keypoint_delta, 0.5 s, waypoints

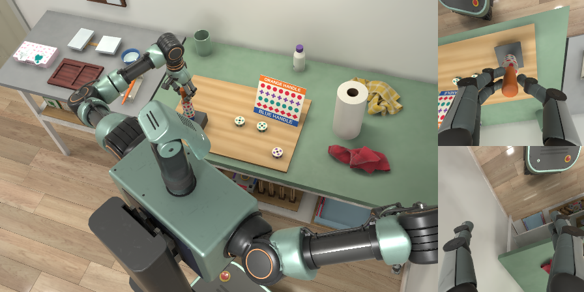R 287 1362 499, 0 100 0, -73 0 69, 126, tips 0 -75 146, 12 74 147, -12 74 147. L -283 1303 1099, 0 100 0, -81 0 58, 18, tips 0 18 144, 12 -17 146, -12 -17 146. Base. Camera 1516, -10 83 55, 99 12 0

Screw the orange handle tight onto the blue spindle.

R500500500500500500500500500 L501500498501500459497500537t500500501i500500500m500500500 B500501500
